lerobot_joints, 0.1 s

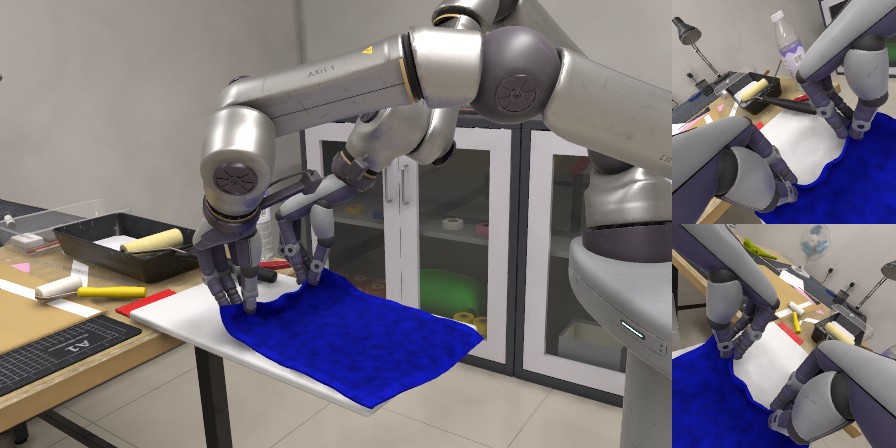R joints -29 47 110 -92 41 130, 584 3 862, 6 9 -99, 92 -40 2, 0, tips 17 40 138, 23 55 138, 6 55 138, -12 53 134. L joints -9 62 45 16 59 -58, 662 76 858, -10 -8 -99, -49 87 -2, 0, tips 16 -44 138, 23 -57 139, 6 -56 138, -12 -52 134. Camera 571 850 1173, -4 -96 -27, -100 5 -5
{"right_j1.pos": -29.1, "right_j2.pos": 46.8, "right_j3.pos": 109.6, "right_j4.pos": -91.8, "right_j5.pos": 41.4, "right_j6.pos": 130.4, "right_grip.pos": 0, "right_thumb_x.pos": 17.0, "right_thumb_y.pos": 39.8, "right_thumb_z.pos": 137.6, "right_index_x.pos": 22.7, "right_index_y.pos": 54.7, "right_index_z.pos": 138.0, "right_middle_x.pos": 5.5, "right_middle_y.pos": 54.8, "right_middle_z.pos": 138.4, "right_ring_x.pos": -11.9, "right_ring_y.pos": 52.9, "right_ring_z.pos": 134.1, "left_j1.pos": -9.1, "left_j2.pos": 61.7, "left_j3.pos": 45.0, "left_j4.pos": 16.5, "left_j5.pos": 59.1, "left_j6.pos": -58.1, "left_grip.pos": 0, "left_thumb_x.pos": 16.2, "left_thumb_y.pos": -44.2, "left_thumb_z.pos": 137.9, "left_index_x.pos": 22.9, "left_index_y.pos": -57.3, "left_index_z.pos": 138.6, "left_middle_x.pos": 5.5, "left_middle_y.pos": -56.2, "left_middle_z.pos": 138.0, "left_ring_x.pos": -11.9, "left_ring_y.pos": -52.5, "left_ring_z.pos": 134.0}

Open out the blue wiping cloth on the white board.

{"right_j1.pos": -26.2, "right_j2.pos": 48.5, "right_j3.pos": 107.9, "right_j4.pos": -93.6, "right_j5.pos": 40.0, "right_j6.pos": 130.4, "right_grip.pos": 0, "right_thumb_x.pos": 19.1, "right_thumb_y.pos": 62.6, "right_thumb_z.pos": 128.9, "right_index_x.pos": 21.8, "right_index_y.pos": 41.0, "right_index_z.pos": 132.4, "right_middle_x.pos": 5.5, "right_middle_y.pos": 48.2, "right_middle_z.pos": 134.9, "right_ring_x.pos": -12.0, "right_ring_y.pos": 53.3, "right_ring_z.pos": 134.1, "left_j1.pos": -9.7, "left_j2.pos": 67.7, "left_j3.pos": 35.7, "left_j4.pos": 15.2, "left_j5.pos": 62.4, "left_j6.pos": -56.5, "left_grip.pos": 0, "left_thumb_x.pos": 19.1, "left_thumb_y.pos": -67.1, "left_thumb_z.pos": 129.2, "left_index_x.pos": 21.8, "left_index_y.pos": -42.6, "left_index_z.pos": 132.6, "left_middle_x.pos": 5.5, "left_middle_y.pos": -51.0, "left_middle_z.pos": 135.4, "left_ring_x.pos": -11.4, "left_ring_y.pos": -52.5, "left_ring_z.pos": 134.0}
